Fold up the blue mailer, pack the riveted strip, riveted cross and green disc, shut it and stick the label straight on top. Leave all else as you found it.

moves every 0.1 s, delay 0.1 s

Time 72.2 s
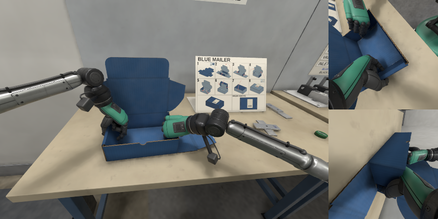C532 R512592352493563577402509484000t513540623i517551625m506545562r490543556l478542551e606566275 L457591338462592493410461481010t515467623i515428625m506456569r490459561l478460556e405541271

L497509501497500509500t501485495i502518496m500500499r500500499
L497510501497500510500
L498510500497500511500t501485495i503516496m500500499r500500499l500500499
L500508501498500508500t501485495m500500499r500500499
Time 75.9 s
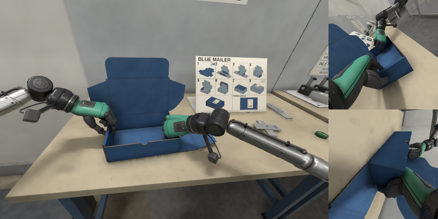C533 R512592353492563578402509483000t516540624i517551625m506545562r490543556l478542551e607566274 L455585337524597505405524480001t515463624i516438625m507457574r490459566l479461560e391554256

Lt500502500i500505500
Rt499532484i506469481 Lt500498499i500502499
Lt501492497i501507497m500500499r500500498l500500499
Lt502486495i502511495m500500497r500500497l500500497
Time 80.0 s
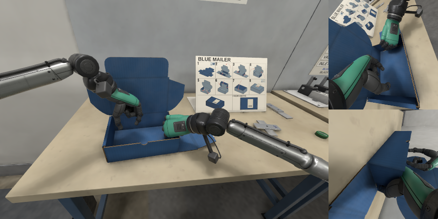C533 R512592353492563578402509483000t515540624i517551625m506545562r490543556l478542551e607566274 L475578339491599494420489441026t515482624i515425625m506457573r490460565l479461559e402537268

L508537499499494501500
L504531500
L501526500e500508500
L500523500
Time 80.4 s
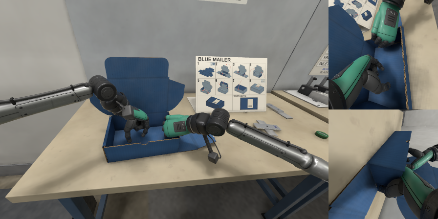C533 R512592353492563577402509483000t515540624i517551625m506545562r490543556l478542551e607566274 L480592338490599491426486434026t515482624i515425625m506457574r490460566l479461560e404542270

L499516499
hold
Li500496502
Li500495502
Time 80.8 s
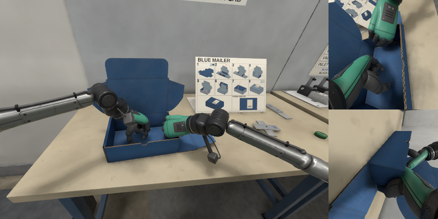C532 R512592353492563578402509483000t514540624i517551625m506545562r490543556l478542551e606566275 L481595340492599494426490434024t515482624i515428624m506457574r490460566l479461560e404543270

Li500494502
R500499501t497517493i503483492 Li500493502
R500495500t501500500i500499500 Li500492502
R500491500t500499500i500501500
R499487499t499499500i500501500 Li500491502
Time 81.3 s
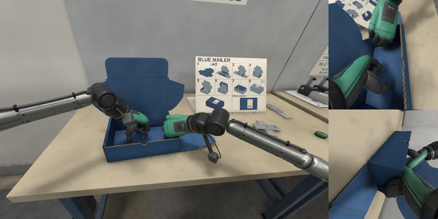C532 R512591353492563578402509483000t515538624i517553625m506545562r490543556l478542551e606566275 L481595340492600494426490434024t515482625i515429625m506457574r490460566l479461560e404543270

R500480500493502500500t499499499i500501499 Li500490502
R502470502479504500500t499498499i500502499 Li500490502
R505463504468506501500t500492500i499510500m500499504r500499504l500499501 Li500489502
R508464504465509502500t500486500i498517500l501498505
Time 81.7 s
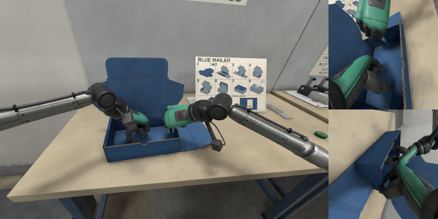C532 R513582352494575566401505485000t514536624i517554624m506545562r490543556l478542551e605563278 L480595340492600494426490434024t515482625i515427625m506457574r490460566l479461560e403543270

R516471504468514503500i499516501m500499508r500498507l500499504 Li500489501
R525478506472520503500t500492500m500500504l500499503 Li500488501
R533485507475525504500i500503500m500500502r500500503l500500502
R538490508476528504500m500500502r500500502 Li499487501
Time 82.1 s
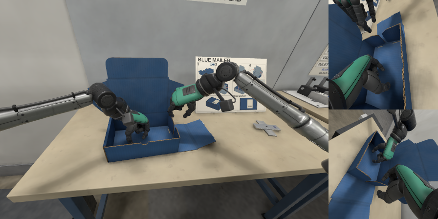C532 R520571352499596529400497506020t514523624i516571625m506544570r490541563l478540556e599557285 L480595340492600494426490434025t515482625i515427625m506457574r490460566l479461560e404543270

R540497509478530505500m500499505r500500502l500500502e513491492
R541504509479530506500e516494488 Li499486501
R542512508480530508500m500500502r500500502l500500502e519498484
R543519508481530510500m500500501r500499501 Li500485501
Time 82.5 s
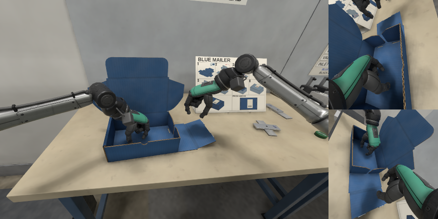C532 R536570353496600500412497547020t514522624i515571625m506543574r490541565l478540558e604553282 L480594339492600494426490434025t515482625i515427625m506457574r490460566l479461560e403543270

R543526507483530511500l501500501
R543529507484530512500
R539532505486528512500l501499501 Li499484501
R532534504488524510500
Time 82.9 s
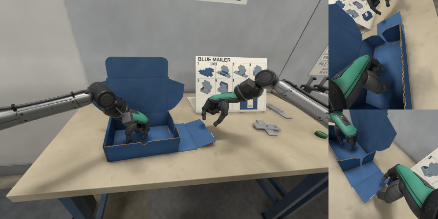C532 R553579354476595482439500579020t514522624i515571625m506543574r490540566l479540559e612555273 L480594339492600494426490434025t515482625i515427625m506457574r490460566l479461560e403543270

R521535503491517507500
R510536503495511505500 Li499483501
R503529502498506503500
R501516501
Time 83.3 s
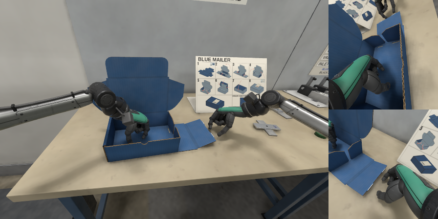C532 R560593354462590479458503591020t514522624i515571625m506543574r490540566l479539560e617556266 L480594339492600494426490434025t515482625i515426625m506457574r490460566l479461560e403543270

hold
Ri499501501 Li500483500
Li500483500
R499505502
R490505503501497498500
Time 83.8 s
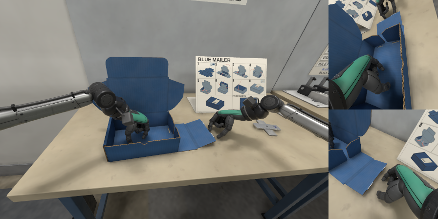C532 R560594354461590480459503591020t514522624i516571626m506543574r490540566l479539560e618557265 L480594339492600494426490434025t515482624i515426625m506457574r490460566l479461560e403543270

R482505504502495498500 Li499482500
R480504502500496501500i499503500
R485502501498498506500
R487494500497499507500e499498502
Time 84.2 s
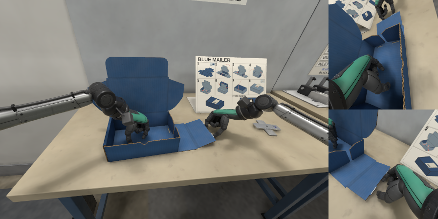C532 R555594355461590480456501590019t514522624i515568625m507543574r490540566l479539560e616558267 L480594339492600494426490434025t515482624i515426625m506457574r490460566l479461560e403543270

R485483499498498505500i500506501 Li500481500
R480475498499495500500
R477472498502492496500i500506501
R473474498504490494500i500506500
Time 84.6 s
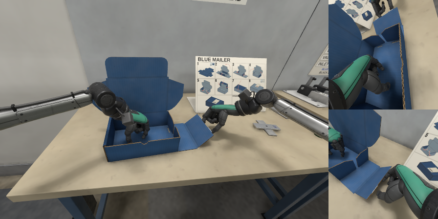C532 R549586354458588478453500588020t514522624i515570626m507543574r490540566l479539560e616557268 L480594339492599494426490434026t515482624i515425625m506457574r490460566l479461560e403543270

R475480499504492495500
R489503501500498499500
R504525503496504504500 Li500482501
R506535503495506505500
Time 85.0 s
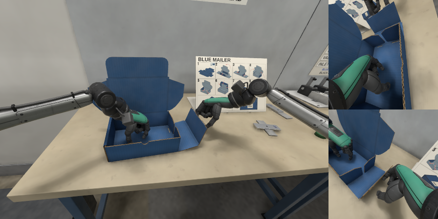C532 R543582353463590478448499585022t514522624i514575625m507543574r490540566l479539560e613557272 L480594339492600494426490434026t515482624i515424625m506457574r490460566l479461560e404543270

R495527500i501499500
R484508498502497498500
R479490496507490493500i501498500
R477477496511485490500i500498500
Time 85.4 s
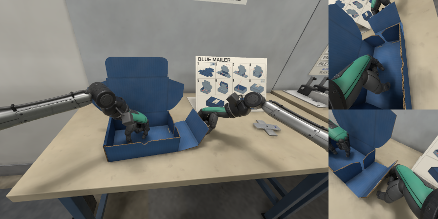C532 R541589352461589478449499586022t514522624i515575625m506543574r490540566l479539560e613559270 L480594339492600494426490434026t515482624i515425625m506457574r490460566l479461560e403543270

R476474494513482489500i500497500
R473473492517478489500i501497500
R472473492519475490500
R472474493518473494500i501498500e489494514
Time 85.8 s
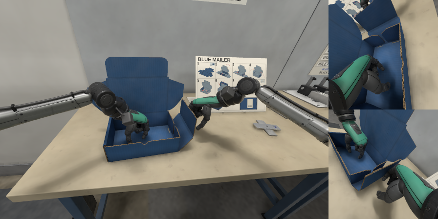C532 R532579349479597490428492569020t514522624i515572625m507543574r490540566l479539560e610558275 L480594339492600494426490434026t515482624i515425625m506457574r490460566l479461560e403543270

R472477494516473498500
R471486496512475501500
R470495498509476501500
R474505501504477500500i500501500
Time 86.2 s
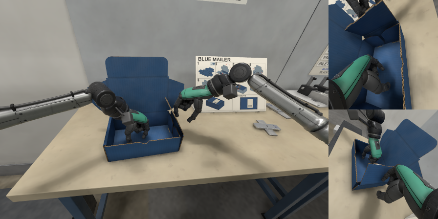C533 R520570347483598504408483536019t514522624i515570625m506543574r490540566l479539560e605556281 L480594339492600494426490434026t515482624i515425625m506457574r490460566l479461560e403543270

R479511503501477499500i500502500
R486517505499478498500i500505501
R492520506499480497500i499507502 Li499481500
R497521506499483494500i499508502
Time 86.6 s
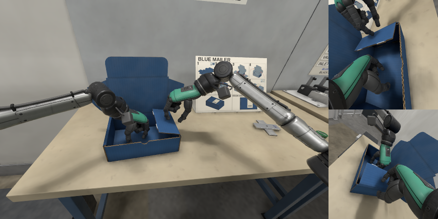C532 R513573347483599502402483505018t514522624i516567624m506543574r490540566l479539560e595559288 L480594339492600494426490434026t515482624i515425625m506457574r490460566l479461560e403543270

R499521506500485491500i499507501
R499520506501488486500i499505500
R499519505501491484500
R500512504501496489500i500501500
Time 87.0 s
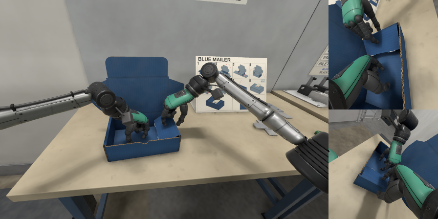C532 R513580349497600500401497485022t515522624i515575626m506543574r490540566l479539560e586558293 L480594339492600494426490434026t515482624i515425625m506457574r490460566l479461560e403543270

Ri500499500 Li500481500
R502503502500500499500i500498500
Ri500497500
R501503503i500496500
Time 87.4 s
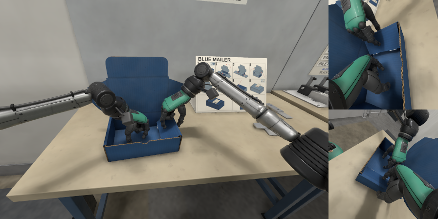C532 R513582349503600501402503483023t514522624i514576626m506543574r490540566l479539560e583557294 L480594339492600494426490434026t515482624i515425625m506457574r490460566l479461560e403543270

Ri501495500
Ri501494500
Ri501494499
Ri501493499
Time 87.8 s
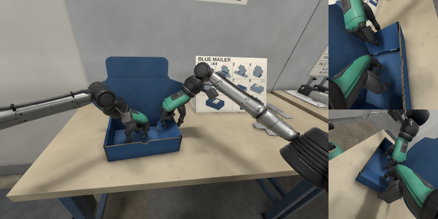C532 R513582349503600501402504483022t514522624i515575626m506543574r490540566l479539560e583557294 L480594339492600494426490434026t515482624i515425625m506457574r490460566l479461560e403543270

Rt501499500
R499507502501500495500t500504500i500497499 Li499482500
R496513502502500488500i500498500
R495518503503500483500i500499500
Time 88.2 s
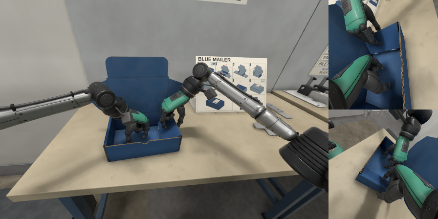C533 R512583349508600502402508483020t515523624i515573625m506543574r490540566l479539560e583557295 L480594339492600494426490434026t515482624i515425625m506457574r490460566l479461560e403543270

R496520503503500483500t500503500i500501500e486492506
R499516502502500488500t500503501
R500510502501500493500
R502506503501500496500t501506499i501491499m500500499l500500499
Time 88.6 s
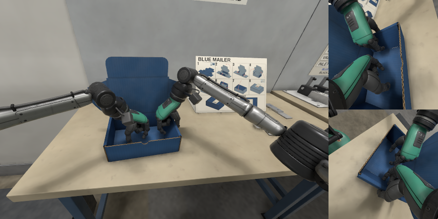C532 R512589349527596505405528483017t515526625i515574625m506543574r490540566l479539560e577554297 L480594339492600494426490434026t515482624i515425625m506457574r490460566l479461560e403543270

R502505503501500496500t501507498i501490499m500500498r500501498l500501498
R502505503500500495500t501509497i501488498m500500497 Li500482501
R502504503500500495500t500508498i501488498m500500497r500500497l500500498
R503505503501500494500t501509498i502487498m500500497r500500497l500500498
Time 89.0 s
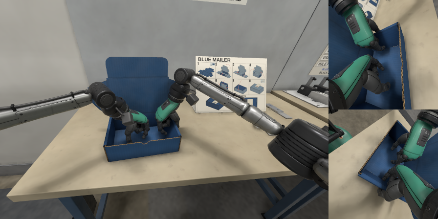C532 R512590349533594506407533483013t515529624i515571625m507543572r490541564l479540558e576553298 L480594339492600494426490434026t515482624i515425626m506457574r490460566l479461560e403543270

R503506503501501493500t501510497i502485497l500500498
R503507503501501492500t501511497i502484496m500501498l500501498
R503508503501500492500 Li500483499
R503508503501500491500t501512497i502483496m500501498r499501499
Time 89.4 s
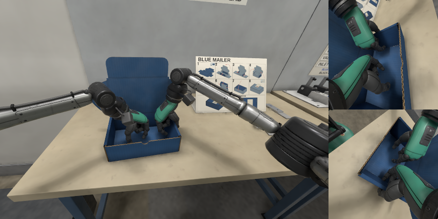C532 R513590349539592507409539485011t515531623i515570624m507544569r490540561l478540555e574552298 L480594339492600494426490434026t515482624i515425626m506457574r490460566l479461560e403543270

R502508503501500491500t501513497i502484497
R502508503501500490500t500513497i502484497r500501498l500500499
R502508502501500490500t500514496i502486496m500500499
R500506502501500492500t501514496i502488497
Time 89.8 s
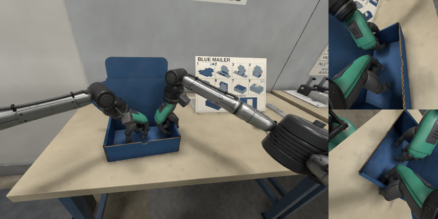C532 R514591350547588509414548485003t516535622i516562624m507544567r490541560l478540555e572551299 L480594339492600494426490434026t515482624i515425625m506457574r490460566l479461560e403543270

R499507502t501515495i502486495m500500499l501500499
Rt501516495i502484495
Ri502483494m500500499r500501499
Rt501517495i503482494
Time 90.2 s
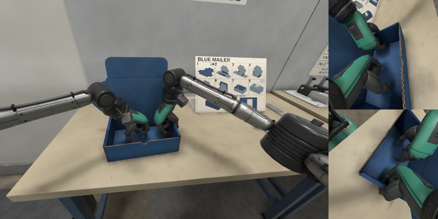C532 R514591350549587509415550485002t515536621i516563624m507544566r490542559l479540554e571551299 L480594339492599494426490434026t515482624i515425625m506457574r490460566l479461560e403543270

R498506502500500496500t501512497i502487496
R498506502500500499500t501503499i501496499r500499500
R497505501499500501500t500499500i500501500m500500501
R496503501498500504500t500499500i500502500
R496499501498500506500t500499500i500503501
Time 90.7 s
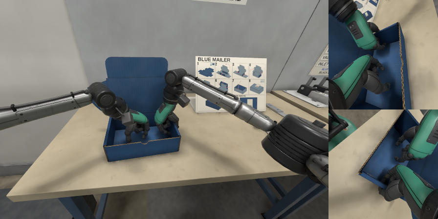C532 R514591350546588509413547485004t515534622i516562623m507544566r490541559l479540553e572552299 L480594339492600494426490434026t515482624i515425625m506457574r490460566l479461560e403543270

R497495501498500507500
R498491502498500507500i499500500
R499487502498500510500i500499500 Li500482501
R500485502497500514500t500502499
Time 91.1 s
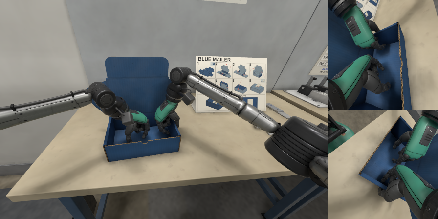C533 R513589349538592506409538484008t515532622i516565624m507544567r491541559l479540553e574552298 L480594339492600494426490434026t515482624i515425625m506457574r490460566l479461560e403543270

R503486502496500521500t500503499
R505488503494500526500t500504499e523510490
R507494503493500531500t500505499
R507501503493500531500t500505499
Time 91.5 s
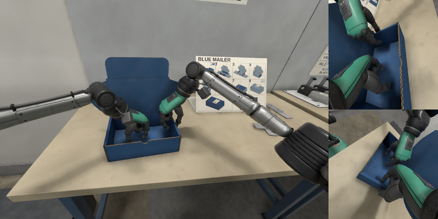C532 R513583349512599502402512483008t515531622i516564624m507544567r491541559l479540553e581555295 L480594339492600494426490434026t515482624i515425626m506457574r490460566l479461560e403543270

R506506503495500524500t500505498
R503507503497500515500
R501506502
R500505502
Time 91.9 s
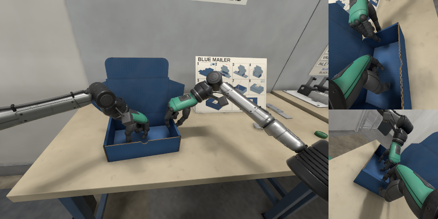C532 R514583349478597497404478483005t515535621i516564624m507544567r491541559l479540553e587563291 L480594339492600494426490434026t515482624i515425626m506457574r490460566l479461560e403543270

Rt501502500
Rt501501500 Li499482500
L500502502500500500500
Rt501501500
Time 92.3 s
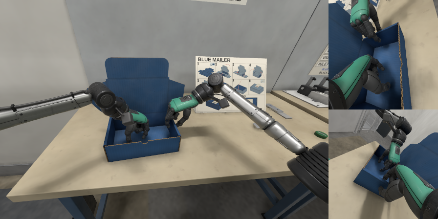C532 R514583349476597496404476483004t515535621i516564624m507544567r491541559l479540553e588563290 L480594339492600494426490434026t515482624i515425626m506457574r490460566l479461560e403543270

hold
Rt500499501 L500502500i500499500
Li500502500
Li500505500
